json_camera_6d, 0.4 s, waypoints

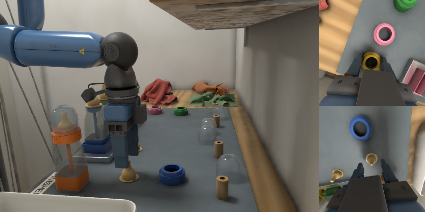R -70 109 583, 4 97 24, -25 24 -94, 52. L -93 11 1128, 38 89 24, 5 24 -97, 55. Base. Camera 306, -5 -97 -24
{"right": {"position": [-0.070, 0.109, 0.583], "rotation": [0.969, 0.020, -0.248, -0.245, 0.243, -0.938], "gripper": 0.052}, "left": {"position": [-0.093, 0.011, 1.128], "rotation": [0.923, -0.382, -0.049, 0.047, 0.239, -0.970], "gripper": 0.055}, "base": [0.000, 0.000, 0.000]}

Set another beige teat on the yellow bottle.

{"right": {"position": [-0.068, 0.144, 0.591], "rotation": [0.968, 0.012, -0.250, -0.245, 0.244, -0.938], "gripper": 0.029}, "left": {"position": [-0.093, 0.012, 1.128], "rotation": [0.923, -0.382, -0.049, 0.047, 0.239, -0.970], "gripper": 0.052}, "base": [0.000, 0.000, 0.000]}
